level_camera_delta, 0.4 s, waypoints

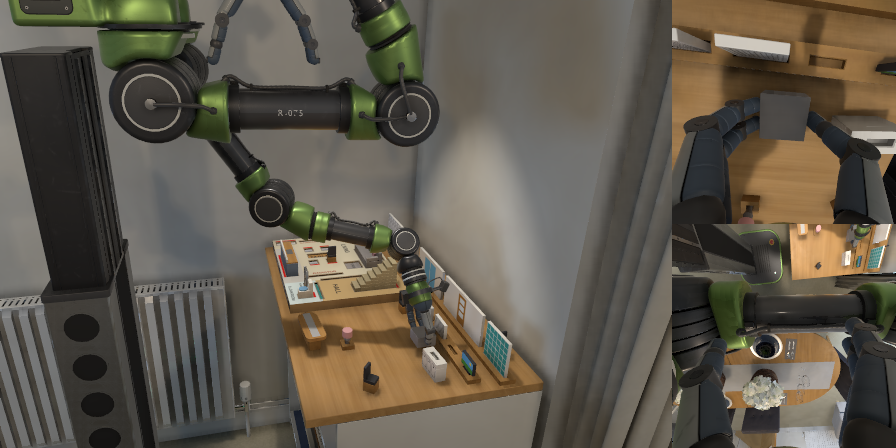R -106 47 793, 0 100 0, 97 0 23, 126, tips 0 -75 146, 12 74 147, -12 74 147. L 229 742 1104, 18 98 4, 24 0 -97, 45, tips 0 31 145, 12 -31 147, -12 -31 147. Base. Camera 1636, 0 37 93, 100 -1 0

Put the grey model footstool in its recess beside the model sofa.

R499500500500500500500 L450427564500500500485t500487497i500511498m500512498 B500500500
